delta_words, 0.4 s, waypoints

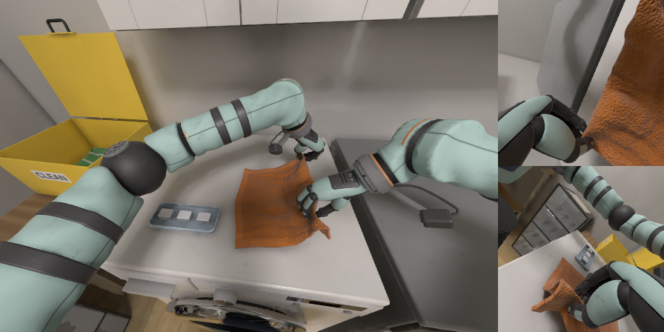R 120 298 188, -13 99 4, -98 -14 12, 2, tips 14 34 103, 18 49 105, 4 49 104. L 142 298 371, -8 91 41, -98 -13 11, 1, tips 13 -34 103, 17 -49 105, 3 -47 104. Base. Head 6 24. Camera 470, -2 66 75, 100 3 0

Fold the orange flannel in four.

R right 30 down 27 near 4 tipnear 2 tipright 4 close 2t501512495i499490496m500496498 L right 30 down 27 near 3 tipnear 3 tipright 4 close 1t501488495i500510496m500503499 B500500500 E500500
